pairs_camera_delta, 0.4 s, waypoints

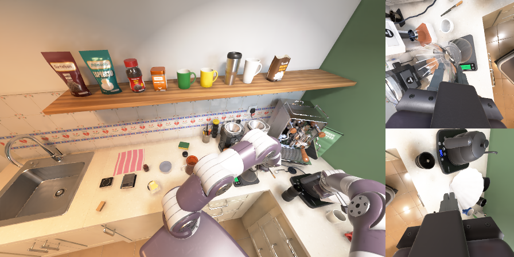R 652 325 635, 48 60 64, 86 -47 -21, 3. L 407 222 800, 16 37 91, -30 90 -31, 30. Base. Head 48 42. Camera 946, 0 -74 -67

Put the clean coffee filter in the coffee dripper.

R: position x=+1 y=-1 z=+2 rotation rx=-0.1 ry=+0.0 rz=+0.0 grip=-3 | L: position x=+1 y=+1 z=+4 grip=+1 | base forward=+0 left=+0 turn_left=+0.0
